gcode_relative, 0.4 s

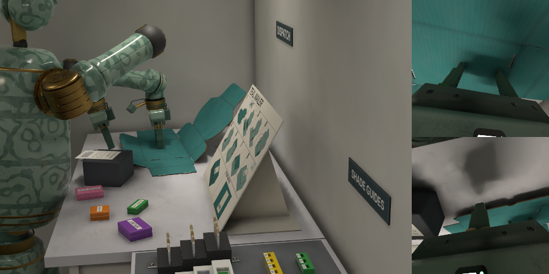R 365 16 57, 23 -15 -96, 56 83 0, 0. L 573 32 15, 4 -3 -100, 56 83 0, 69. Base. Camera -696 -1597 610, 65 71 -27, 73 -68 -3

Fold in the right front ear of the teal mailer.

T1 G91 G1 X4.2 Y-5.2 Z-11.1 A-0.3 B-0.7 C1.0 S0.0
T2 G91 G1 X0.0 Y0.0 Z0.0 A0.0 B0.0 C0.0 S69.5
